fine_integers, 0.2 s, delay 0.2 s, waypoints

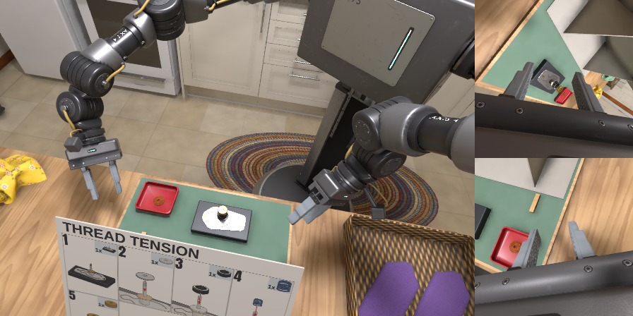R 758 -229 912, 27 62 -74, 92 -40 0, 44. L 482 147 962, 61 -18 -77, 73 -22 64, 60. Base. Camera 805 229 1540, -45 -41 -79, -72 69 6
75830,-22909,91232,-21861,-14286,-8375,4404,48195,14659,96238,20322,15097,5533,5963,0,0,0

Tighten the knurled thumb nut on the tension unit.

done
